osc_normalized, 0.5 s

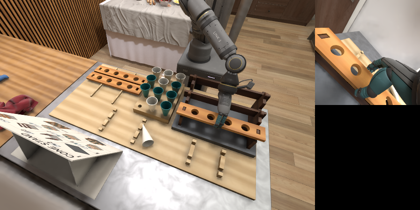R 526 186 117, -1 1 -100, 100 1 -1, 55, tips 13 6 105, 18 73 106, 4 74 105. Base. Camera 955 96 636, -59 -24 -77, -39 92 1

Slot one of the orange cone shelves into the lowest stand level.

[0.000, 0.002, -0.029, 0.000, 0.000, 0.000, -0.02, -0.010, -0.129, 0.019, 0.007, 0.075, 0.006, 0.003, 0.051, 0.011, 0.000, 0.000, 0.000]
